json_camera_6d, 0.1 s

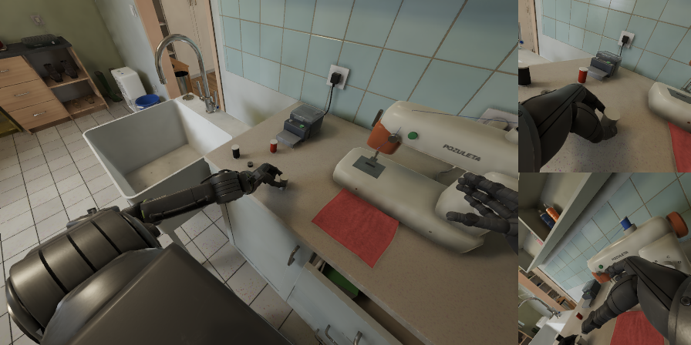R 317 37 299, -69 -42 59, 71 -54 46, 81, tips 13 -10 103, 18 89 104, 3 90 105, -11 90 102, -24 88 86. L 73 24 603, 84 36 41, 1 73 -68, 13, tips 13 -21 104, 13 -56 105, 6 -38 53, -8 -36 47, -19 -35 43. Camera 500, 0 -68 -74
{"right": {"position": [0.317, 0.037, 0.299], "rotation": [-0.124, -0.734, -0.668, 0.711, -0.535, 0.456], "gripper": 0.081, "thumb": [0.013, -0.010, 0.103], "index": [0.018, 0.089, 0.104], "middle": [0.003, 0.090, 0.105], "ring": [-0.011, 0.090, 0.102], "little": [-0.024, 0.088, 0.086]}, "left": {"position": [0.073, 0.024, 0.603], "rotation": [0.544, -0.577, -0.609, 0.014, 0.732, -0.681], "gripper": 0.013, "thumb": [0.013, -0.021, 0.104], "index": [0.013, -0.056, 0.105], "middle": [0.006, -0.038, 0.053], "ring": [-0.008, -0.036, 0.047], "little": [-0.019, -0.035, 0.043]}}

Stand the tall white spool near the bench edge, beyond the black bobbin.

{"right": {"position": [0.317, 0.037, 0.299], "rotation": [-0.124, -0.733, -0.668, 0.711, -0.536, 0.456], "gripper": 0.081, "thumb": [0.013, -0.010, 0.103], "index": [0.018, 0.089, 0.104], "middle": [0.003, 0.090, 0.105], "ring": [-0.011, 0.090, 0.102], "little": [-0.024, 0.088, 0.086]}, "left": {"position": [0.072, 0.026, 0.606], "rotation": [0.544, -0.577, -0.609, 0.014, 0.732, -0.681], "gripper": 0.000, "thumb": [0.014, -0.035, 0.101], "index": [0.015, -0.042, 0.101], "middle": [0.006, -0.038, 0.053], "ring": [-0.008, -0.036, 0.047], "little": [-0.018, -0.036, 0.043]}}
